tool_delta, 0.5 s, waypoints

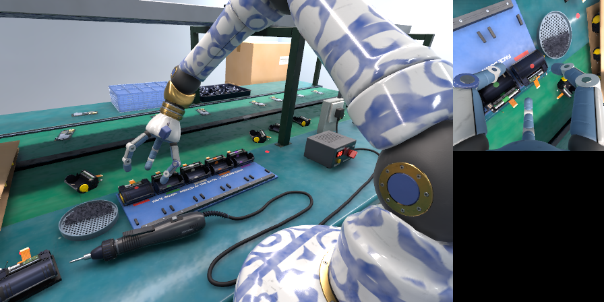R -194 325 537, -38 86 -35, -89 -24 38, 85, tips 0 -51 147, 43 25 147, -44 25 147. Base. Camera 399, 1 44 90, 100 -3 0

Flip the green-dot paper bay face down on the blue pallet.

R509505482550471472501t500500500i500500500m499501500 B500500500
